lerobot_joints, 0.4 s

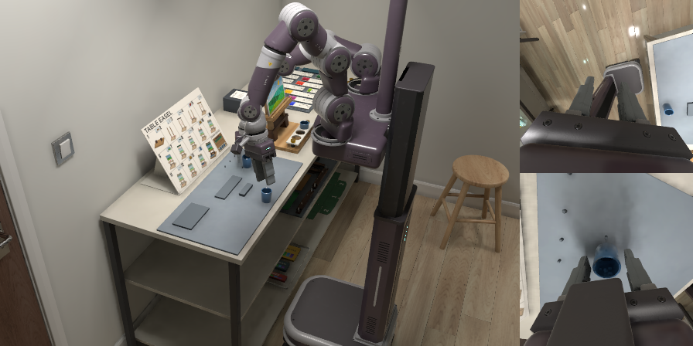R joints -10 74 32 48 0 26 70, 504 -113 847, 1 0 -100, -87 -50 0, 57. L joints 47 8 22 126 -27 33 -142, 192 412 1159, -25 9 -96, 84 -47 -27, 40. Torso joints 909. Base. Camera -356 1689 2112, 34 -76 -56, -91 -41 0
{"right_j1.pos": -9.7, "right_j2.pos": 74.0, "right_j3.pos": 32.0, "right_j4.pos": 47.6, "right_j5.pos": -0.4, "right_j6.pos": 26.1, "right_j7.pos": 70.2, "right_grip.pos": 61, "left_j1.pos": 47.2, "left_j2.pos": 8.1, "left_j3.pos": 22.3, "left_j4.pos": 125.6, "left_j5.pos": -26.9, "left_j6.pos": 33.1, "left_j7.pos": -142.5, "left_grip.pos": 43, "t1.pos": 908.6, "forward.pos": 0.0, "left.pos": 0.0, "turn_left.pos": 0.0}

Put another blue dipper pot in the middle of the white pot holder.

{"right_j1.pos": -9.6, "right_j2.pos": 73.8, "right_j3.pos": 32.1, "right_j4.pos": 47.7, "right_j5.pos": -0.4, "right_j6.pos": 25.7, "right_j7.pos": 70.1, "right_grip.pos": 41, "left_j1.pos": 47.1, "left_j2.pos": 8.1, "left_j3.pos": 22.3, "left_j4.pos": 125.6, "left_j5.pos": -26.9, "left_j6.pos": 33.1, "left_j7.pos": -142.5, "left_grip.pos": 43, "t1.pos": 908.6, "forward.pos": 0.0, "left.pos": -0.1, "turn_left.pos": 0.0}
